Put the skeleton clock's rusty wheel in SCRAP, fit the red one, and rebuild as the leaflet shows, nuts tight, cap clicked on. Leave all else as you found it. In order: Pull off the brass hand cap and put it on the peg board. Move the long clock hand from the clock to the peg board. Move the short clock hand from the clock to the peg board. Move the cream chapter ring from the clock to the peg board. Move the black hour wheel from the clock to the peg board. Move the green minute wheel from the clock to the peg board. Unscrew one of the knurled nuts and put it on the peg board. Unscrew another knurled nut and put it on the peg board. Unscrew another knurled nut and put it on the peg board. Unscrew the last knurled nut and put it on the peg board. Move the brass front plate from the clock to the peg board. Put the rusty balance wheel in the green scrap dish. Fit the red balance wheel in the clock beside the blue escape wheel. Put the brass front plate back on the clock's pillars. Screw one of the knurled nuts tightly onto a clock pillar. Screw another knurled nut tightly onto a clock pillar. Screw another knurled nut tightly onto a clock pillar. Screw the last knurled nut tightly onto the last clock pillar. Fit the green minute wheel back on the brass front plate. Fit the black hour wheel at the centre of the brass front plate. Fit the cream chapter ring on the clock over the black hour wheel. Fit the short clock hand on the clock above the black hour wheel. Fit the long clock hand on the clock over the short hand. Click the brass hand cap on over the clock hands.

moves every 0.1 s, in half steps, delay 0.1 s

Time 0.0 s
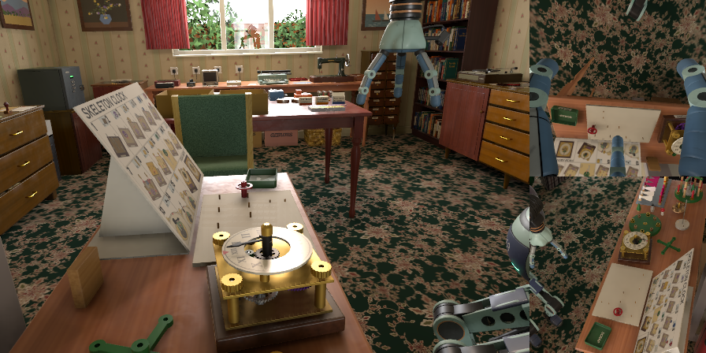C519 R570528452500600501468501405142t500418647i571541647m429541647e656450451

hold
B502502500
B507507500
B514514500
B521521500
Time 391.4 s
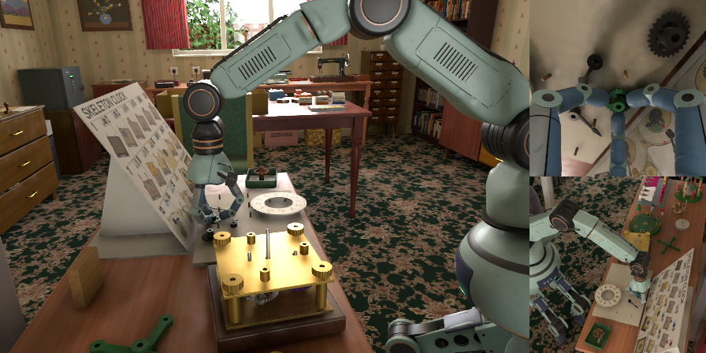C519 R471588431500600500400500491023t500480633i517510633m483510633e550486431

hold
Rt500506500i496497500m504497500
hold
Rt500505500i496497500m504497500
Rt500504500i495498500m505497500
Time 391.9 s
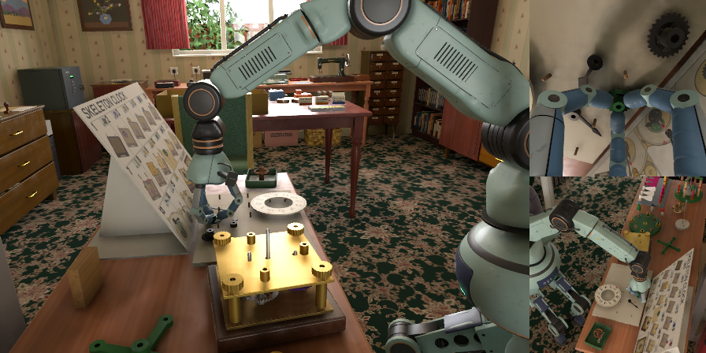C519 R471588431500600500400500491015t500485633i514508633m486508633e550486431

Rt500504500i495498500m505498500
Rt500502500i499500500m505497500
Rt500501498i497498497m503498497
Rt500504496i494496494m506497494
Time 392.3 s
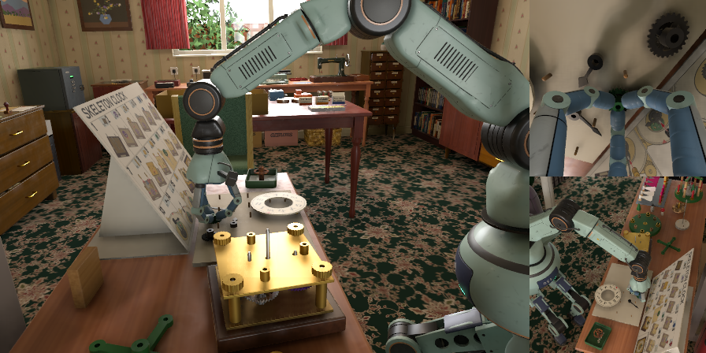C519 R471588431500600500400500491010t500487634i512507634m489506634e550486431

Rm505497495
Ri494497496
Ri495497497
hold
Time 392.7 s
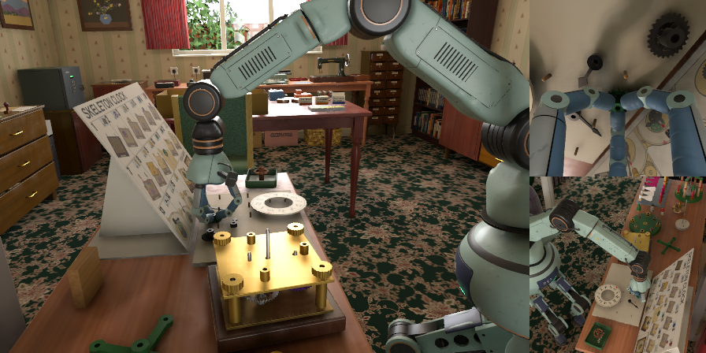C519 R471588431500600500400500491009t500488632i511506632m489506632e550486431

hold
R500482500
R500464500
R500448500500504500500
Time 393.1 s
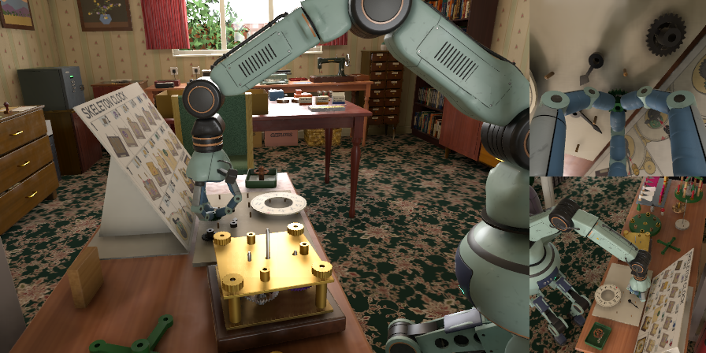C519 R471585431500600500400500491009t500488632i511506632m489506632e550485431

R502440499500510500500
R501424497500518500500
R502412495500526500500
R507414478500528500500
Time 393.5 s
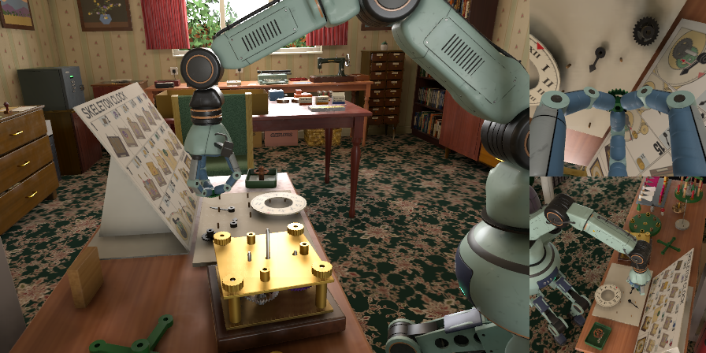C519 R471571431500600500400500501009t500488632i511506632m489506632e554481431

R515422456500528500500
R524446431499528498500
R530470412499530498500
R535490403500530500500
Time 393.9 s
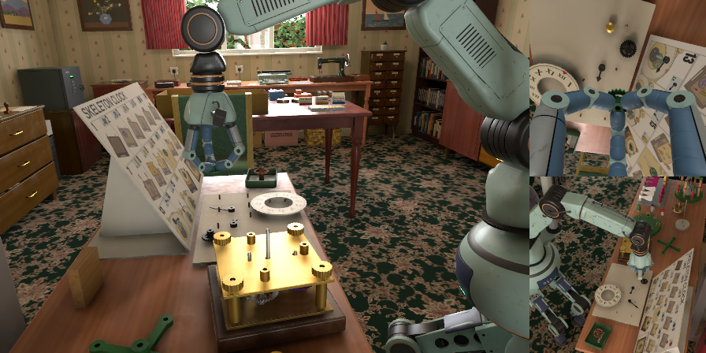C519 R475556419500600500403500523009t500488632i511506632m489506632e560474427

R535498400500530500500i494497497m505496496
R537500399499530498500m506496496
R534500398499530498500t500505497i493496496m507496495
R534500401499532498500m507496495
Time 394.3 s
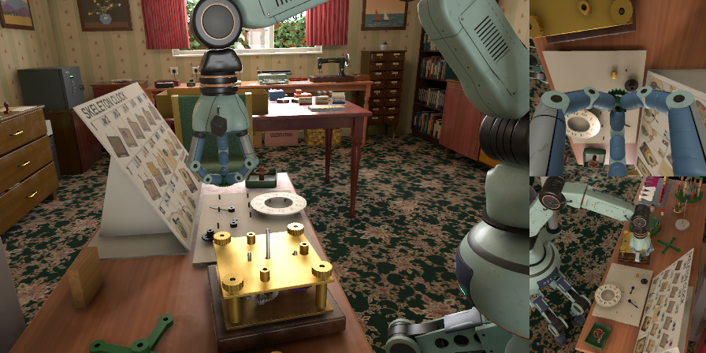C519 R483556398500600500410500544008t500488632i511506632m489506632e565470420

R534500398500532500500
R535502400500530500500
R535506400499530498500
R530522416497528499500
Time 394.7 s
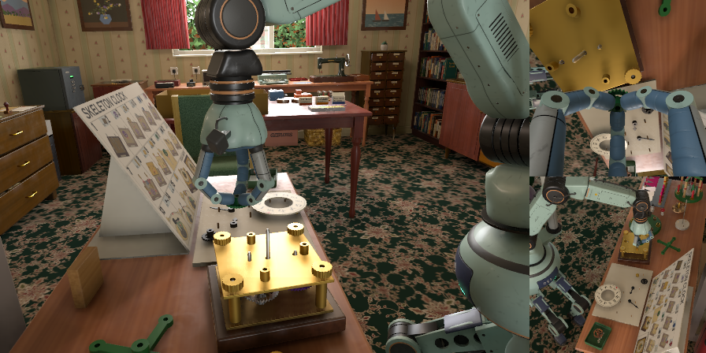C519 R490556376500600501423499563008t500488632i511506632m489506632e567469412

R522538434498522501500
R511546465500512500500
R503544489
R500528500
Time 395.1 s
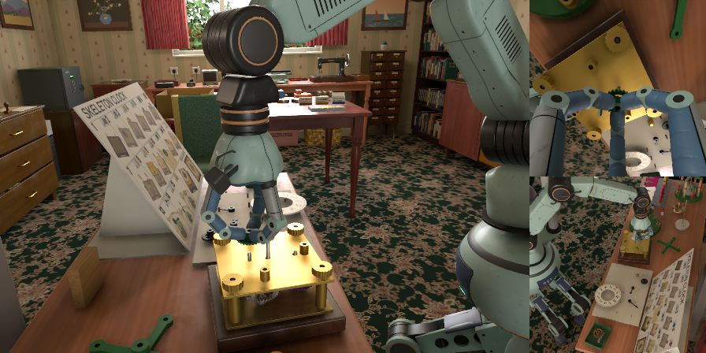C519 R494564364500600501432499573008t500488632i511506632m489506632e566472406

hold
hold
hold
R499502503
R497504504
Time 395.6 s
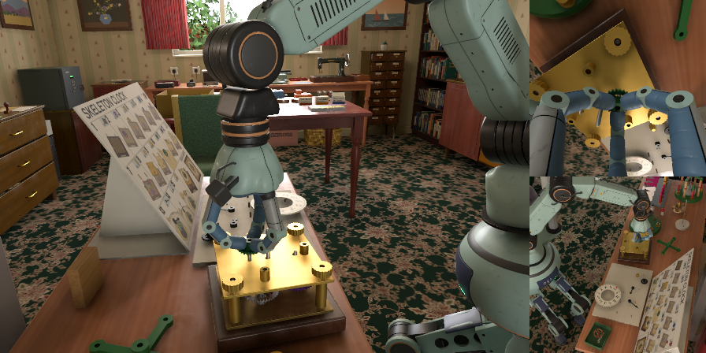C519 R494566364500600501432499573008t500488632i511506632m489506632e565472406

R496506502
R498508501
R500510500
R502510499
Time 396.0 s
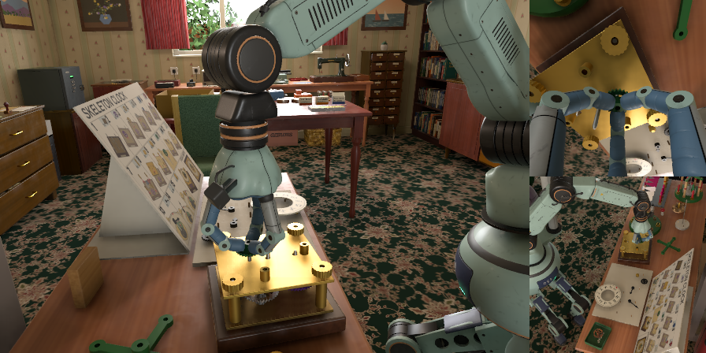C519 R494568364500600500432500573008t500488632i511506632m489506632e564473406

R500510500
R500512500
R500512500
R500510500
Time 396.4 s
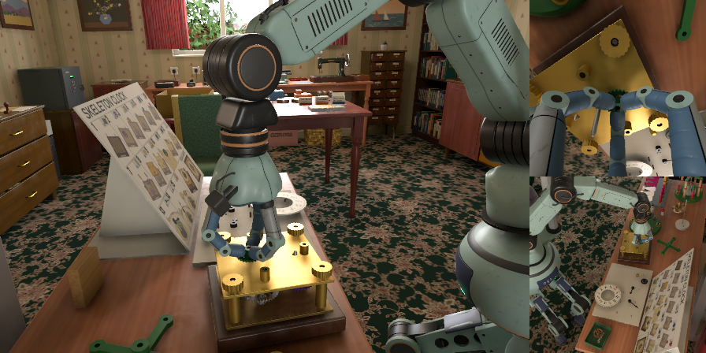C519 R494570364500600500432500573008t500488632i511506632m489506632e564474405

R500508500
hold
hold
R500500500
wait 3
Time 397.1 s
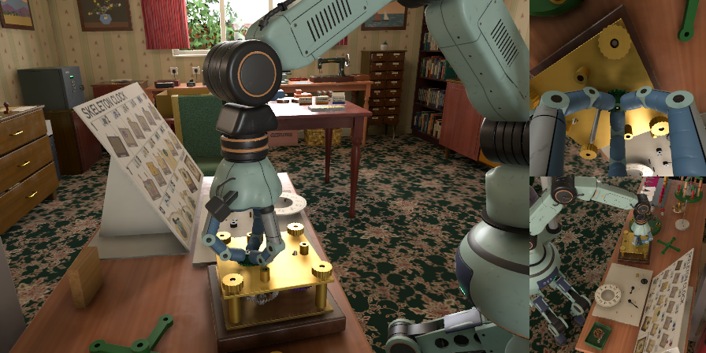C519 R494571364500600500432500573009t500488632i511506632m489506632e563474405

Rt500503498i496497497m504497497
R500502500t500501500i499499500m501499500
Rt500498500i501501500m499501500
Rt500496500i503502500m497502500
Rt500493500i506503500m494504500
Rt500493500i506504500m494504500
Rt500494501i506504501m494504501
Rt500496501m495503501
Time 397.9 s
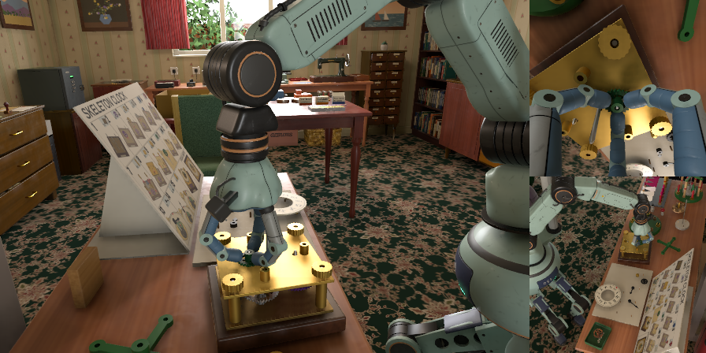C519 R494571364500600500432500573020t500481632i516509632m484509632e563474405

Rt500497501i503502501
hold
R500494500t500501500i500501500m501500500
R500474500t500505499i496498498m505497498
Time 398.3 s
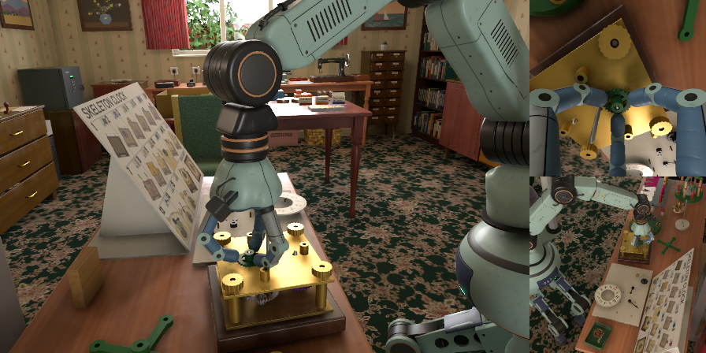C519 R494571364500600500432500573028t500478632i519511632m480511632e563474405

R500452500t500508497i492495496m508495496
R501438502498496501500i492495496m508495496
R491440518498486501500t500497502i502501502m498501502
R476460553499470498500
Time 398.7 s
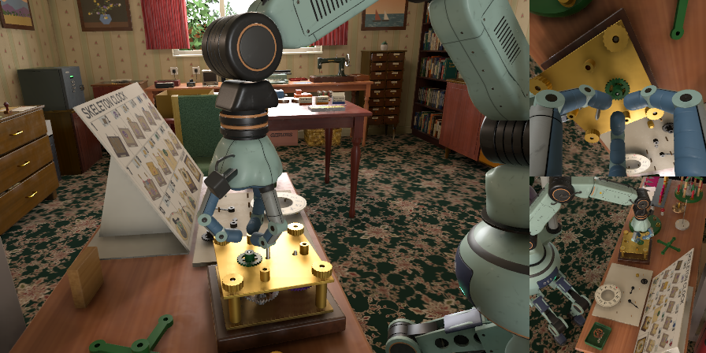C519 R494562364499600500431500572014t500485630i513507629m487507629e566471407

R461478584500460500500t500496502
R453492599500454500500
R452498602502452499500
R450502603503450501500
